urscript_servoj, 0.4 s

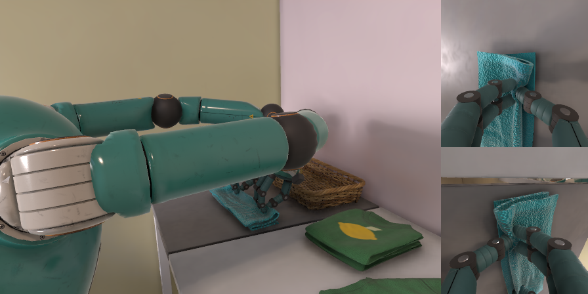R joints 116 35 -82 54 121 -90 -126, 567 -19 816, -36 25 -90, -90 15 41, 0, tips 0 -9 145, 12 5 147, -12 6 147. L joints 119 29 -89 41 -77 109 24, 587 129 816, -37 25 -90, 90 -16 -41, 0, tips 0 9 145, 12 -6 147, -12 -5 147. Torso joints 353. Base. Camera 52 -648 1181, 51 82 -24, 84 -54 -6
servoj([2.0296, 0.6171, -1.4382, 0.9439, 2.1106, -1.5655, -2.1989]) # right
rq_move(255) # right
set_thumb([0.000, -0.009, 0.145]) # right
set_index([0.012, 0.005, 0.147]) # right
set_middle([-0.012, 0.006, 0.147]) # right
servoj([2.0826, 0.5126, -1.5536, 0.7211, -1.3455, 1.9000, 0.4233]) # left
rq_move(255) # left
set_thumb([0.000, 0.009, 0.145]) # left
set_index([0.012, -0.006, 0.147]) # left
set_middle([-0.012, -0.005, 0.147]) # left
set_torso([0.353])
set_base([0.000, 0.000, 0.0000])

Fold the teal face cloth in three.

servoj([2.0228, 0.5804, -1.4367, 0.8595, 2.1008, -1.5848, -2.2463]) # right
rq_move(206) # right
set_thumb([0.000, -0.024, 0.145]) # right
set_index([0.012, 0.022, 0.146]) # right
set_middle([-0.012, 0.023, 0.147]) # right
servoj([2.0745, 0.4498, -1.5642, 0.5908, -1.3625, 1.9008, 0.3539]) # left
rq_move(206) # left
set_thumb([0.000, 0.023, 0.145]) # left
set_index([0.012, -0.023, 0.146]) # left
set_middle([-0.012, -0.023, 0.146]) # left
